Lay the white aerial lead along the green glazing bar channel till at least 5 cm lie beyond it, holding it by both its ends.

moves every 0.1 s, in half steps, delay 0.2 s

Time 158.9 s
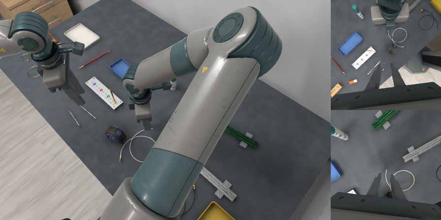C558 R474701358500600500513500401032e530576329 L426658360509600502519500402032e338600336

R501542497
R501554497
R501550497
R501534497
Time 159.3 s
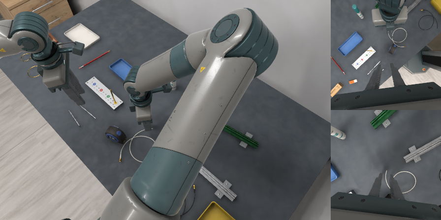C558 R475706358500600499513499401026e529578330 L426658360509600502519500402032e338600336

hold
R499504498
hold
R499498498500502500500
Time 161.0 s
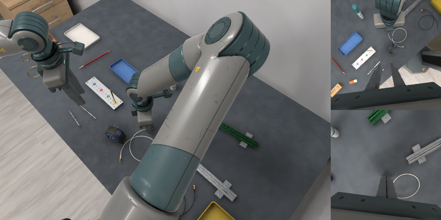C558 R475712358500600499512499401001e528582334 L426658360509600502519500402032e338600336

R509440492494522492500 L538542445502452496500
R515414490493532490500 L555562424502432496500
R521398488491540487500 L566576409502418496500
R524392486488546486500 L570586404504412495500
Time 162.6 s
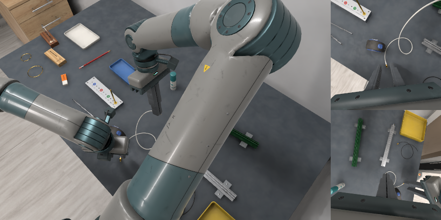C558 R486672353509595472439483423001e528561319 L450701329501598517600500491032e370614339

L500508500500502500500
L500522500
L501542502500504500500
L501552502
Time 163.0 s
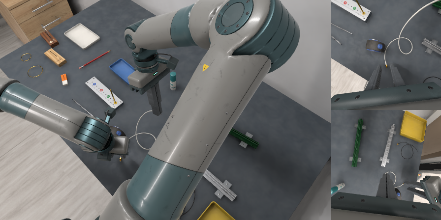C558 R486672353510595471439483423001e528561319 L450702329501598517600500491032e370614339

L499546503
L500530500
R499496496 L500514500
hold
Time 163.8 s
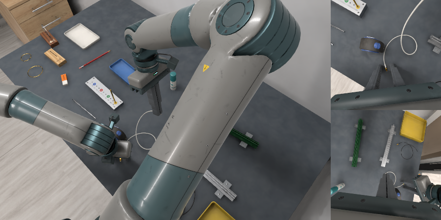C558 R486672353510595471439483423001e528561319 L450711330502598517599500489032e371621339

hold
L499498498
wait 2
R502496496 L500494500500502500500
R508494494 L501484502500504500500
R525488490 L504458509501510502500e503464498
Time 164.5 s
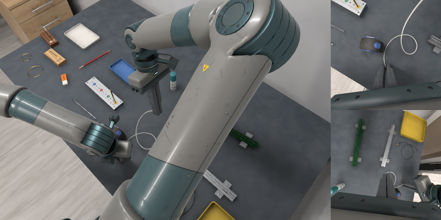C558 R486672353510595471439483423001e528561319 L450711330501599517599500489007e371621339

R544480487 L510430518502516503500e507446495
R569470480 L518406534505528507500e510434493
R587464475 L527398547507542510500
R605460472 L537408569510558515500
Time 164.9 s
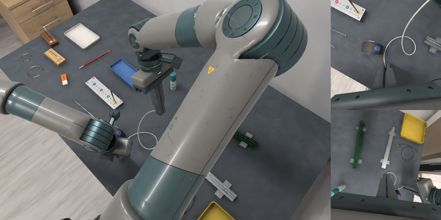C558 R490670352510595471439483423001e531561316 L451706331502598517599501484007e371616339

R613458471e580522419 L546426585514572517500
R623468467 L551446596517580515500
R629484465 L554462601521584513500
R633508465 L553478602522584511500
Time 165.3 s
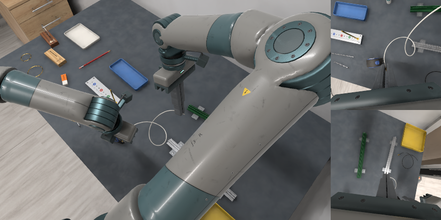C558 R507664348509595472439483423001e544563303 L457690342500598522589510455007e375606337

R638532464 L553492602524584508500
R642550464 L554502601525584505500
R645558461 L553508599526584502500
R647562463 L553510599526584499500
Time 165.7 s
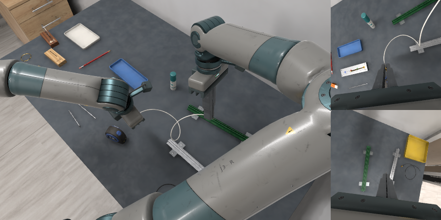C558 R529664342508596472439483423001e558571289 L466685359506595531556523420007e379605335

R645562461 L552510600525582495500
R644562462 L552510600526582492500
R642562464 L549512597524580489500
R632566466 L545520588521572488500
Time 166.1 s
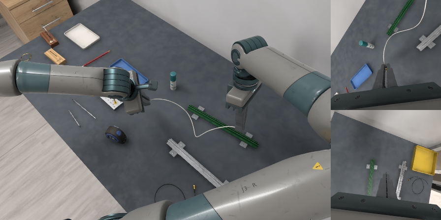C558 R554675336508596471439482423001e568583277 L476687377523590537512535407007e378610336

R616570467 L540530577517562489500
R595574472 L533542560514550488500
R576574477 L527552547510540490500
R560570481 L519552535509532492500
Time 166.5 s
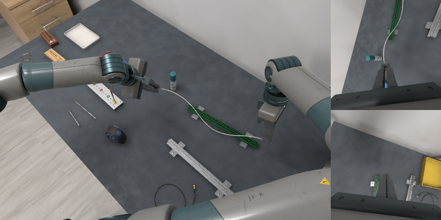C558 R577687331508595471439482423001e572589271 L484690392543584533475546415007e377622338

R548560485 L514546527505524494500
R531540489 L508532516504516495500
R517522493 L505518507
hold
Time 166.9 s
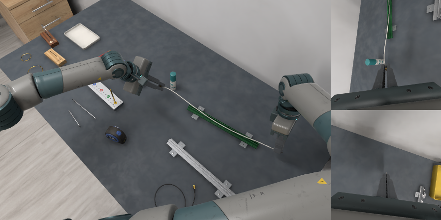C558 R588699328509595471439482423001e573596272 L488699400553580526460552424007e381634336

hold
hold
R499500496 L494502499505500504500
R499506496 L493508497507500507500
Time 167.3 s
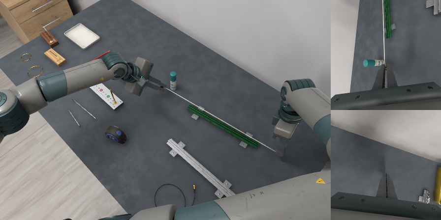C558 R590703327509595471439483423001e574597272 L490702401556579525457553426007e383637335

R498514497 L492516496511500512500
R498520497 L489522495510498515500
R498524497 L492524496508498512500
R498522497 L493522497
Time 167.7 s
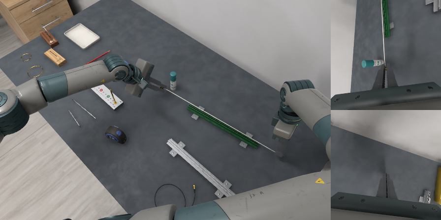C558 R590704327509595471439483423001e574598272 L489703401553580527455554428008e383637335

R498516497 L496518498
R499510498 L494512499
L494504499501500502500
hold
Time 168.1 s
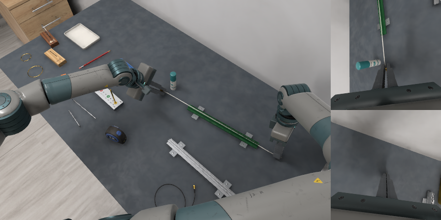C558 R590708327509595471439483423001e574601273 L489708400549582530453554430008e385638335

R499498496
hold
R499496496500500500500
hold
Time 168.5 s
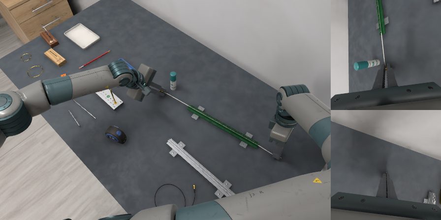C558 R590709327509595471439483423001e575602273 L489709400549582530452554430008e385638334

hold
hold
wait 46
R501498497500500500517
hold
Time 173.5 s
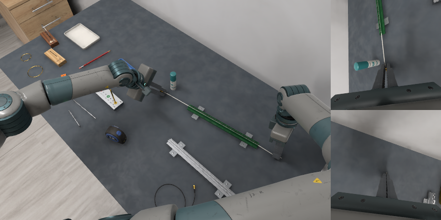C558 R590709327509595472439483423001e575601273 L489709400549582530452554430008e385638334

hold
hold
R498496497501500497514
R501496494
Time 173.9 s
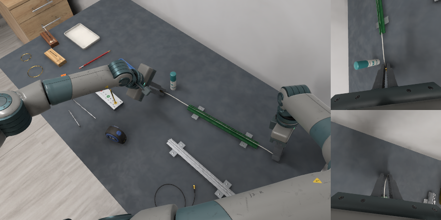C558 R590709327509595471439483423018e575602273 L489709401549582530453554430008e385638334

R509494489500500500532
R519492482
R529490478500500500515
R534490475
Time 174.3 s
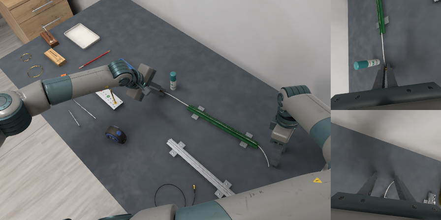C558 R591709326509595471439483423064e574601273 L489709401549582530453554430008e385638334

R529490475
R521492481 L498498497
R513494487
hold
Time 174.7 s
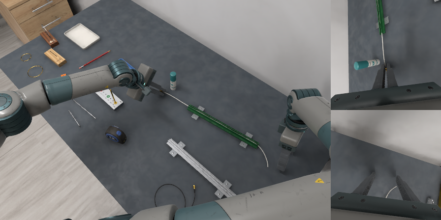C558 R596708323509595471439483423076e574598271 L489709401549582530453554430008e385638334

hold
hold
L498496497500500500510
L498496497500500500508
hold
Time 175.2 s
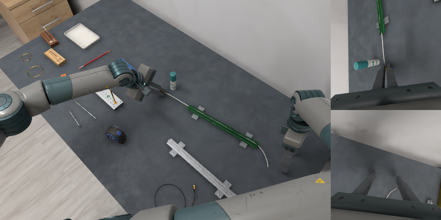C558 R598707322509595471439483423076e574597271 L489709401549582530453554430008e385638334

hold
hold
R497494499 L494498499503500501500
R496490501 L487496499504500502510
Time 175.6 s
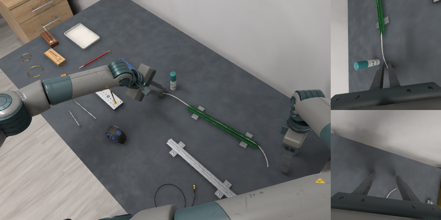C558 R598707322509595471439483423076e574597271 L489709401549582530453553430016e385638334

R494480502 L473494499505500507500
R491470504 L456492499506500513500
R487456509 L447482497509498513500
R483446514 L448466494508500512500
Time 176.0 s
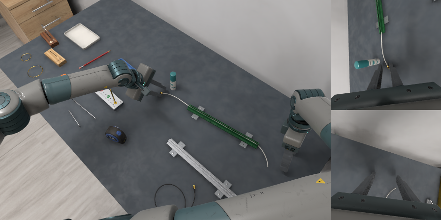C558 R598707322509595471439483423076e574596271 L488708401548582531452554431025e384637335

R476432519 L456440482506500508500
R471422525 L464418472503500505500
R464416529 L472396459
R460416530e491476511 L477388455
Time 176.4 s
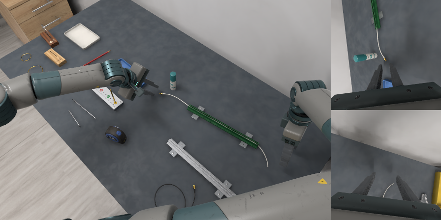C558 R595700324510595471439483423076e573593270 L480705401542584535449554433026e376630338

R466432525 L483406461
R475452517 L490434471497500499500
R486478507 L493466483
R494490502
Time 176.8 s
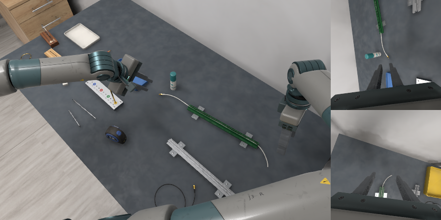C558 R589684330510595471439483423076e571587271 L475686394541584536448554434026e368616339

hold
hold
hold
hold
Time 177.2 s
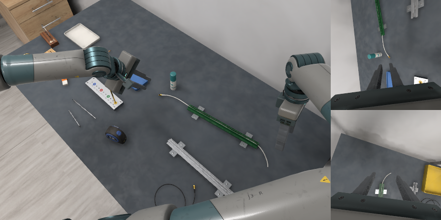C558 R587682331510595471439483423076e571587271 L474682392541584535448553433026e367613339

hold
hold
hold
hold
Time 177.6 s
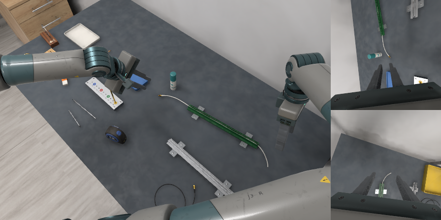C558 R587682331509595471439483423076e571587271 L474682392541584535448553433026e367613339

hold
hold
hold
hold
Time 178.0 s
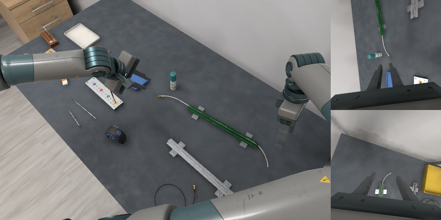C558 R587682331509595471439483423076e571587271 L474682392541584535448553433026e367613339

hold
hold
hold
hold
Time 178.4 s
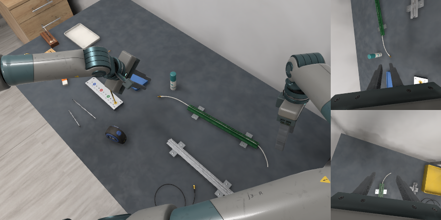C558 R587682331509595471439483423076e571587271 L474682392541584535448553433026e367613339

hold
hold
hold
hold
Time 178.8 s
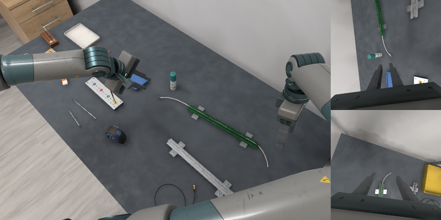C558 R587682331509595471439483423076e571587271 L474682392541584535448553433026e367613339

hold
hold
hold
hold
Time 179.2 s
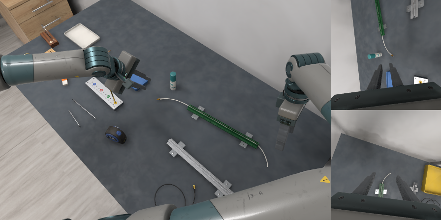C558 R587682331509595471439483423076e571587271 L474682392541584535448553433026e367613339

hold
hold
hold
hold
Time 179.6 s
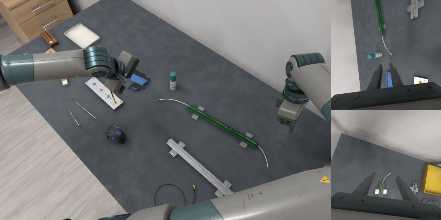C558 R587682331509595471439483423076e571587271 L474682392541584535448553433026e367613339

hold
hold
hold
hold
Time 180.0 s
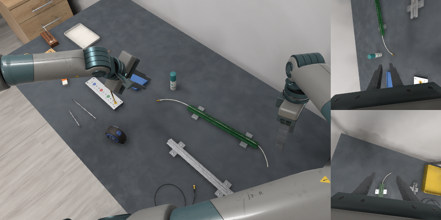C558 R587682331509595471439483423076e571587271 L474682392541584535448553433026e367613339

hold
hold
hold
hold
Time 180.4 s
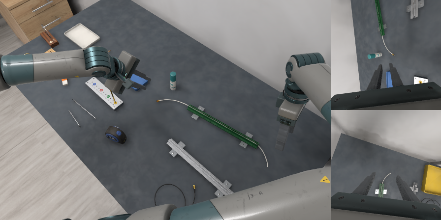C558 R587682331509595471439483423076e571587271 L474682392541584535448553433026e367613339

hold
hold
hold
hold
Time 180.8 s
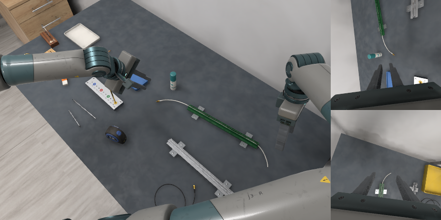C558 R587682331509595471439483423076e571587271 L474682392541584535448553433026e367613339

hold
hold
hold
hold
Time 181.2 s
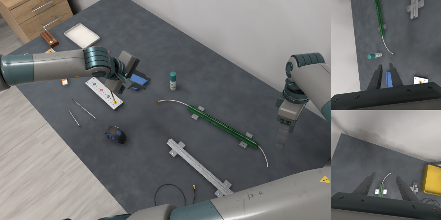C558 R587682331509595471439483423076e571587271 L474682392541584535448553433026e367613339

hold
hold
hold
hold
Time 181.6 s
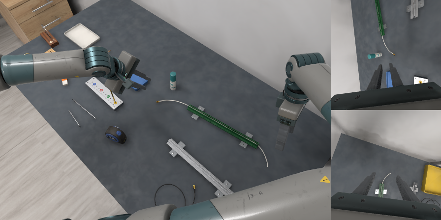C558 R587682331509595471439483423076e571587271 L474682392541584535448553433026e367613339

done
